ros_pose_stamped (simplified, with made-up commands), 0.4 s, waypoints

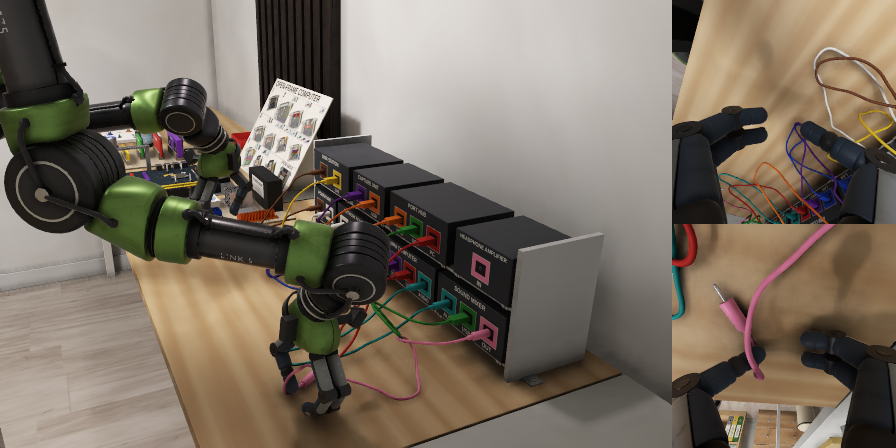R 360 -341 788, -14 -3 -99, 25 -97 0, 34, tips 0 -27 130, 12 24 131, -12 24 131. L 383 110 896, 2 -2 -100, 87 49 0, 32, tips 0 25 130, 12 -24 131, -12 -24 131. Base. Camera 114 -978 1305, 39 85 -36, 91 -42 0
right_pose: {position: {x: 0.3599, y: -0.3409, z: 0.7880}, orientation: {x: 0.990, y: 0.124, z: -0.070, w: 0.008}}
right_gripper: {position: 0.0340}
right_thumb: {thumb_x: 0.0000, thumb_y: -0.0269, thumb_z: 0.1295}
right_index: {index_x: 0.0115, index_y: 0.0241, index_z: 0.1307}
right_middle: {middle_x: -0.0115, middle_y: 0.0243, middle_z: 0.1305}
left_pose: {position: {x: 0.3834, y: 0.1098, z: 0.8957}, orientation: {x: 0.504, y: 0.864, z: -0.006, w: 0.014}}
left_gripper: {position: 0.0319}
left_thumb: {thumb_x: 0.0000, thumb_y: 0.0250, thumb_z: 0.1299}
left_index: {index_x: 0.0115, index_y: -0.0244, index_z: 0.1308}
left_middle: {middle_x: -0.0115, middle_y: -0.0236, middle_z: 0.1310}
base: {forward: 0.0000, left: 0.0000, turn_left: 0.000}

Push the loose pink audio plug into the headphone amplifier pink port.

right_pose: {position: {x: 0.3581, y: -0.3344, z: 0.7933}, orientation: {x: 0.990, y: 0.124, z: -0.070, w: 0.008}}
right_gripper: {position: 0.0411}
right_thumb: {thumb_x: 0.0000, thumb_y: -0.0298, thumb_z: 0.1295}
right_index: {index_x: 0.0115, index_y: 0.0273, index_z: 0.1306}
right_middle: {middle_x: -0.0115, middle_y: 0.0282, middle_z: 0.1306}
left_pose: {position: {x: 0.3834, y: 0.1101, z: 0.8957}, orientation: {x: 0.504, y: 0.864, z: -0.007, w: 0.014}}
left_gripper: {position: 0.0321}
left_thumb: {thumb_x: 0.0000, thumb_y: 0.0251, thumb_z: 0.1299}
left_index: {index_x: 0.0115, index_y: -0.0245, index_z: 0.1307}
left_middle: {middle_x: -0.0115, middle_y: -0.0238, middle_z: 0.1309}
